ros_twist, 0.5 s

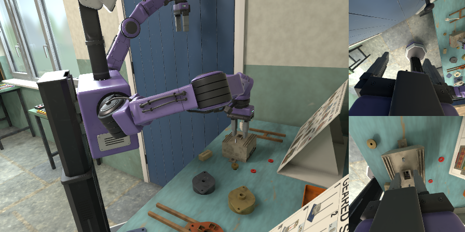R 542 -188 92, 0 0 -100, 57 -82 0, 36. L 509 300 503, 0 0 -100, 0 -100 0, 94. Base. Camera 25 -925 543, 29 88 -37, 94 -34 -8

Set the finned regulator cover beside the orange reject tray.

right_twist: {linear: {x: 0.001, y: 0.000, z: -0.012}, angular: {x: 0.00, y: 0.00, z: 0.00}}
right_gripper: {position: 0.001}
left_twist: {linear: {x: 0.000, y: 0.000, z: 0.000}, angular: {x: 0.00, y: 0.00, z: 0.00}}
left_gripper: {position: 0.094}
cmd_vel: {linear: {x: 0.000, y: 0.000}, angular: {z: 0.000}}
